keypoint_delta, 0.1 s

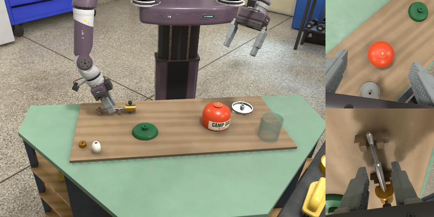R -190 668 996, 38 92 5, -12 0 99, 36. L 273 385 951, -35 87 -35, -70 0 71, 94. Base. Camera 711, 1 56 83, 100 -3 0

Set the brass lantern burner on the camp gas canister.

R500509500499500500500501500 L500500500 B500500500
